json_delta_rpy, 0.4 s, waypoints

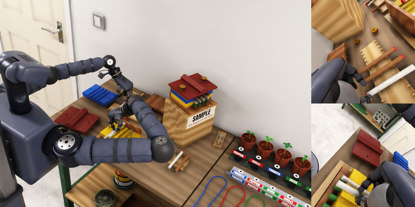R 406 -157 95, 0 -1 -100, 1 100 -1, 0, tips 15 36 125, 17 56 126, 6 44 65, -10 41 58, -22 41 52. L 658 -7 52, 0 0 -100, -12 99 0, 9, tips 16 -30 124, 15 -63 125, 6 -44 74, -10 -40 66, -22 -39 60. Base. Camera -501 -908 1153, 68 41 -61, 56 -83 7

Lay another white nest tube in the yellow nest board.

{"right": {"position": {"x": 1.2, "y": 7.5, "z": -20.9}, "rotation": {"roll": 0.4, "pitch": -0.3, "yaw": -0.2}, "thumb": {"thumb_x": 1.1, "thumb_y": 9.9, "thumb_z": -3.3}, "index": {"index_x": 0.6, "index_y": -9.0, "index_z": -3.2}, "ring": {"ring_x": 0.8, "ring_y": -0.8, "ring_z": 0.3}, "little": {"little_x": 0.6, "little_y": -0.9, "little_z": 0.6}}, "left": {"position": {"x": 0.0, "y": -0.2, "z": -0.1}, "rotation": {"roll": 0.1, "pitch": -0.1, "yaw": 0.1}, "thumb": {"thumb_x": 0.0, "thumb_y": 0.1, "thumb_z": 0.0}, "index": {"index_x": -0.2, "index_y": -0.3, "index_z": -0.3}, "middle": {"middle_x": -0.1, "middle_y": -0.1, "middle_z": 0.4}, "ring": {"ring_x": 0.0, "ring_y": 0.0, "ring_z": 0.1}, "little": {"little_x": 0.2, "little_y": 0.0, "little_z": 0.1}}}
